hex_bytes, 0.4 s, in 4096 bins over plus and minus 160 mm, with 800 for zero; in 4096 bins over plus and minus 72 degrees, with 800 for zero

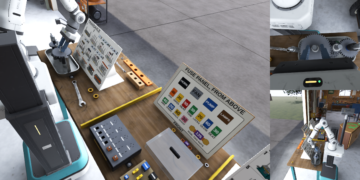R -386 621 914, -45 82 -36, -62 0 78, 35. Base. Camera 774, 9 71 70, 99 -13 0

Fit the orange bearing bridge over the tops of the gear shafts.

7F566644B8627AF762805800800800
